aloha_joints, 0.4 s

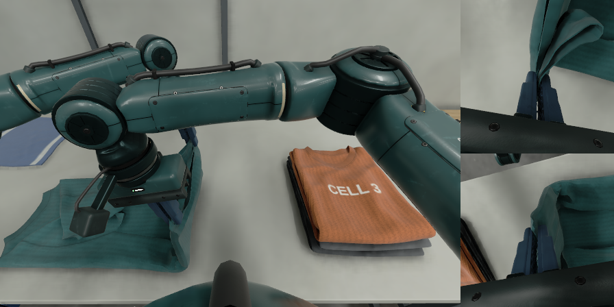R joints 100 -10 -89 92 102 -100 102, 300 100 1019, -1 -21 -98, -1 98 -21, 4. L joints 92 31 -85 87 97 -87 56, 512 98 1019, 2 -18 -98, 1 98 -18, 4. Torso joints 400. Base. Head 0 42. Camera 113 1 1335, 74 0 -67, 0 -100 0
[1.609, 0.540, -1.475, 1.514, 1.688, -1.526, 0.972, 0.04, 1.738, -0.177, -1.556, 1.610, 1.788, -1.751, 1.784, 0.04, 0.400, 0.000, 0.000, 0.000, 0.000, 0.731]

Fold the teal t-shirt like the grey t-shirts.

[1.610, 0.537, -1.476, 1.512, 1.688, -1.527, 0.973, 0.02, 1.739, -0.176, -1.557, 1.611, 1.789, -1.751, 1.784, 0.01, 0.399, 0.000, 0.000, 0.000, 0.000, 0.729]
